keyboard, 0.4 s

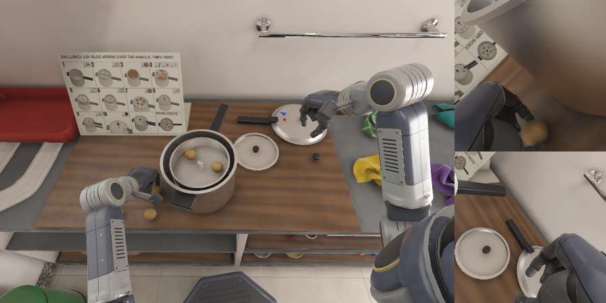R 216 439 389, 0 100 0, -40 0 92, 14, tips 15 26 125, 15 67 125, 7 44 74, -10 40 66, -21 39 60. L -237 660 315, 0 100 2, -18 2 -98, 16, tips 15 -25 125, 15 -70 126, 6 -43 74, -10 -40 66, -21 -39 59. Base. Head -9 54. Camera 694, 0 82 58, 100 0 0

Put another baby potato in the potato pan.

L> a1 r8 x16 thumb 1 -7 -1 index 1 6 -2 middle 0 0 -5 ring 0 0 -5 little 0 -1 -4
